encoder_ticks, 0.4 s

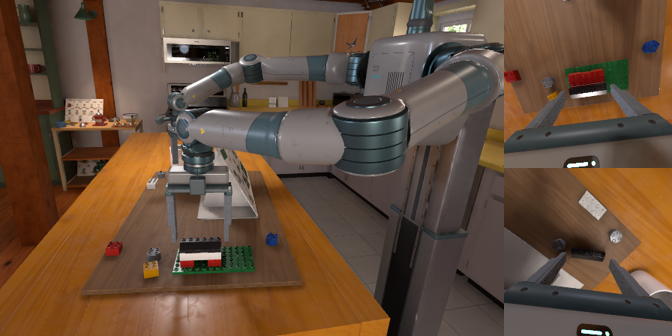R joints 92 36 -121 58 -72 66 172, 745 -405 1035, 0 0 -100, 44 -90 0, 106. L joints 76 31 -85 82 78 -86 -45, 688 188 1052, 0 0 -100, -99 11 0, 109. Torso joints 916. Base. Camera 702 809 1430, -20 -93 -32, -98 20 3
3092,2461,675,2710,1229,2795,4003,106,2917,2397,1078,2979,2940,1071,1532,109,916,0,0,2048

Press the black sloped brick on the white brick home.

3092,2461,675,2709,1229,2795,4003,106,2924,2396,1083,2981,2945,1061,1534,109,916,0,0,2048
